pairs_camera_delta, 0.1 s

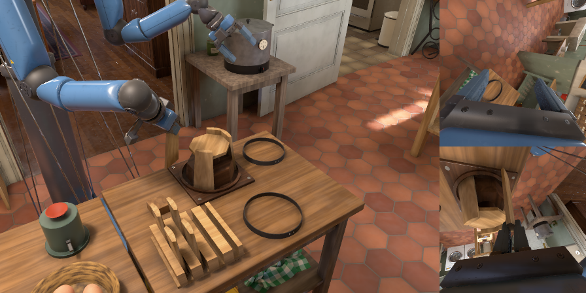R -134 -52 1023, 26 27 93, -84 -40 35, 12. L 82 -346 1291, 71 63 33, 66 -42 -62, 94. Base. Camera 743, -1 -82 -58

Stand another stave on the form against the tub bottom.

R: position x=+16 y=-12 z=+37 rotation rx=+0.3 ry=-12.3 rz=-7.8 grip=-12 | L: position x=+0 y=+0 z=+0 | base forward=+0 left=+0 turn_left=+0.0
